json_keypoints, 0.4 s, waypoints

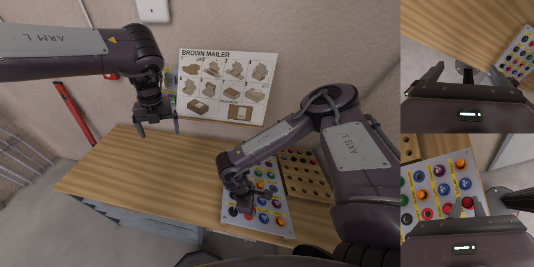R 280 -263 127, -26 -43 -87, -85 52 -1, 27. L 513 67 400, 0 0 -100, 0 -100 0, 110. Base. Camera 138 -14 735, 71 -13 -69, -18 -98 0
{"right": {"points": [310.7, -211.5, 230.9, 299.9, -275.4, 127.2, 259.5, -250.6, 126.9]}, "left": {"points": [513.7, 66.5, 520.1, 513.3, 1.7, 400.0, 513.4, 131.7, 400.3]}, "base": [0.0, 0.0, 0.000]}

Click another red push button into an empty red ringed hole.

{"right": {"points": [307.0, -205.0, 226.0, 284.5, -261.4, 121.9, 267.0, -250.6, 121.9]}, "left": {"points": [513.5, 65.9, 520.4, 513.3, 1.2, 400.2, 513.3, 131.2, 400.5]}}
